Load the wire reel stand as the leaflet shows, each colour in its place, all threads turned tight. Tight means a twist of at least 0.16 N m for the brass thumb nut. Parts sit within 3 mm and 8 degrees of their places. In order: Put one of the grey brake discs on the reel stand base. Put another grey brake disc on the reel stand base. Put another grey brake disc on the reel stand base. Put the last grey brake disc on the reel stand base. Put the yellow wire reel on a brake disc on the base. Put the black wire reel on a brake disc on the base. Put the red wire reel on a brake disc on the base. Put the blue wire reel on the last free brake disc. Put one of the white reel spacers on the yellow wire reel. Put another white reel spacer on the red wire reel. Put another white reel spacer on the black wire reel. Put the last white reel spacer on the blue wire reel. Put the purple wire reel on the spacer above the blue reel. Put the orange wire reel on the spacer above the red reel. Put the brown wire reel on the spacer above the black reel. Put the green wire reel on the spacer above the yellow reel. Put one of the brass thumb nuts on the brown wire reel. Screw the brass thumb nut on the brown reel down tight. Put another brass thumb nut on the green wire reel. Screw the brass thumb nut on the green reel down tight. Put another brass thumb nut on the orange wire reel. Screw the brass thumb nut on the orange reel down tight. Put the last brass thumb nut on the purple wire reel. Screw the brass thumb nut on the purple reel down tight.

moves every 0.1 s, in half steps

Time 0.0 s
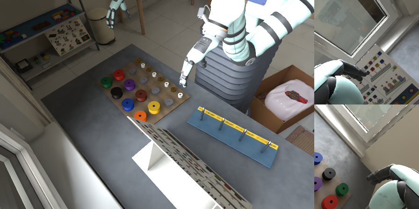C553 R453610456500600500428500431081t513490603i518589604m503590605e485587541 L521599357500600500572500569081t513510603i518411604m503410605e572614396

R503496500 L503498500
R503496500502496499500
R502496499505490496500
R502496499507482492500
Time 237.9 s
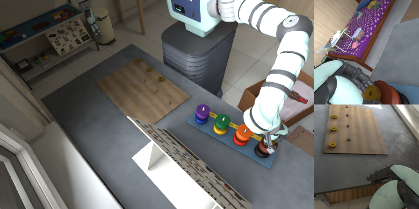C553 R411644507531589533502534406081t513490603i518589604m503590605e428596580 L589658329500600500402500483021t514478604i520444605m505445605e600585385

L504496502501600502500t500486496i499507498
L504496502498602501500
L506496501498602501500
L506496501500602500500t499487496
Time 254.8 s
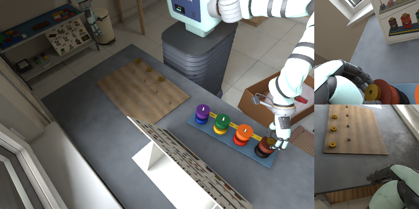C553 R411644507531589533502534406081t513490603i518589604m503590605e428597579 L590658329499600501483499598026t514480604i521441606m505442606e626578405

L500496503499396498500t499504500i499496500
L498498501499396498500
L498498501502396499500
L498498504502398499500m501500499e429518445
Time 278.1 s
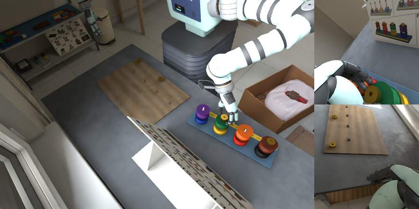C553 R411644507531589533502534406081t513490603i518589604m503590605e428596580 L555657355499600500443500582033t513483604i520437605m505438605e609579391

L501498504502402499500e421500461
L500498503502400499500
L500496503499400498500
L500496503499400498500
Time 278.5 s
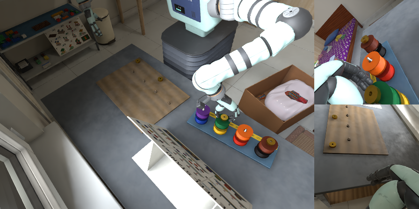C553 R411644507531589533502534406081t513490603i518589604m503590605e428596580 L555657356499600499402500520033t513484604i520437605m506438605e595580384

L498496501502402499500
L498496501503404500500
L498498501500402500500
L501498502500402500500
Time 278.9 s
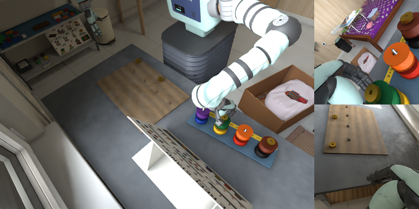C553 R411644507531589533502534406081t513490603i518589604m503590605e428596580 L554657356500600500416500446033t513484604i520437605m506438605e589584382

L503496500500404500500
L502496499500404500500
L502498499498404501500
L503498500498426501500t500496500i500505500m500504500
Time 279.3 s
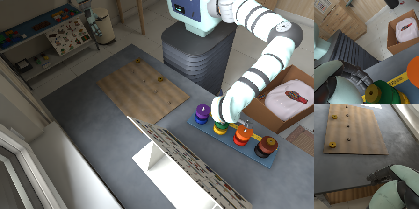C553 R411644507531589533502534406081t513490603i518589604m503590605e428596580 L554657355501600500473500404033t513484604i520438605m506438605e592589382

L503496500501464502500
Lt500496500i500505500m500504500
L500498503t499497500i500505500m500504500
Lt499497500m500504500
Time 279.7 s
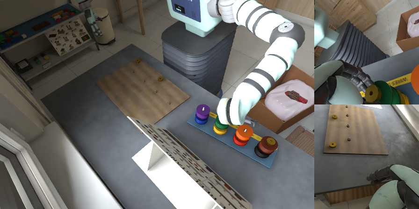C553 R411644507531589533502534406081t513490603i518589604m503590605e428596580 L554657355500600500482500402024t513480604i521443606m505443605e594590382

Lt499500500i499501500m500499500
Lt500495499i499503499m500501499
L501498502498524501500t501490498i499505499m500503499
L501498502498564501500t501489497i499506498e470486493
L501498504499590498500t500491498m500504499
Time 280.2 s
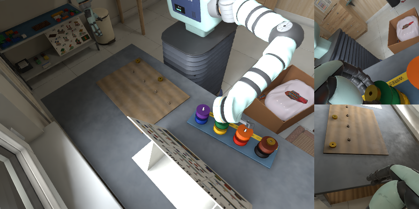C553 R411644507531589533502534406081t513490603i518589604m503590605e428597580 L554657355499600500460500409021t513478604i520444605m505444605e591588382

L501496504499598498500t500490498i499507498
L502496503500598500500t500489498m500504499
L504498502499598498500t500488497i499509498
L504498502499600498500m500505499
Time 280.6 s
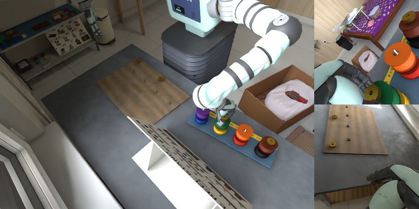C553 R411644507531589533502534406081t513490603i518589604m503590605e428596580 L554657356500600500408499461020t513477604i520444605m506445604e589584382

L503496500500600500500
L503498500500598500500t501487497
L503498500500596500500
L504498499500596500500
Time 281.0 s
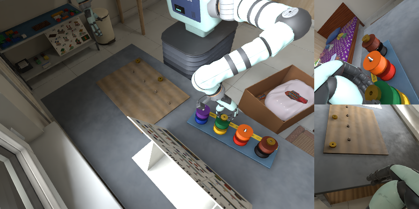C553 R411644507531589533502534406081t513490603i518589604m503590605e428596580 L555657356500600500407500536020t513477604i520444605m506446605e596580385

L503498498500598500500
L502498499500598500500
L502498499500596500500
L502498499498596501500
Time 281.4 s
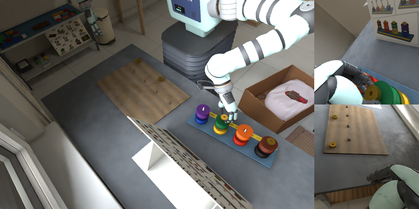C553 R411644507531589533502534406081t513490603i518589604m503590605e428597580 L555657356501600500457500590020t512477604i520444605m506446605e610580391

L502498499500598503500
L502498499501598502500
L502498499501598502500
L502498499501594502500e537504537
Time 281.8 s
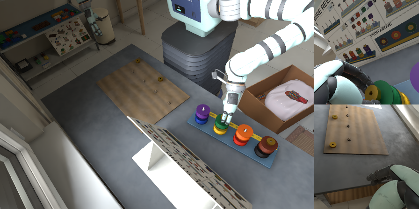C553 R411644507531589533502534406081t513490603i518589604m503590605e428597579 L555657355501600500532500595020t512477604i520444605m506446605e624580403

L501498502501590502500
L500498500501576502500t501492498i500505499m500503499
L502496499500540503500t501498500i500501500m500501500
L501498502500502503500t500501500i500499500m500499500
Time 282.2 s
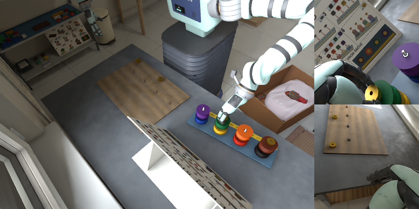C553 R411644507531589533502534406081t513490603i518589604m503590605e428597579 L555657355500600500575500566021t513478605i520444606m506446605e627580406

L501500504502462499500t499501500m500498500
L502498503502432499500t499502500i500498500m500498500
L501496502498414501500t500503500i500498500m500498500
L500496500498404501500t500505500i499495500m500495500
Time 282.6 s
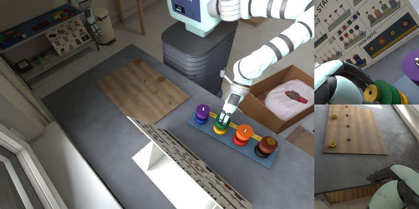C553 R411644507531589533502534406081t513490603i518589604m503590605e428597580 L555657355500600501540499592026t512480605i520441606m506442605e625579404

L500496500498400501500m500494500
L501496502499400498500i500498500m500496500
L500498503499400498500m500499500
L500498503499398498500t501500500e417502445
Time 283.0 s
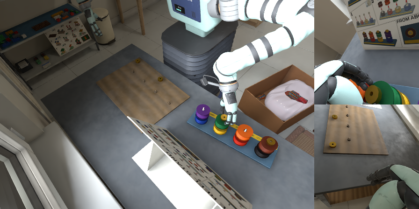C553 R411644507531589533502534406081t513490603i518589604m503590605e428597579 L555657355499600500466499594034t512484605i520438606m506437605e613580393

L500498503500398497500
L500496503500400497500
L498496504499400498500
L500496503500400500500
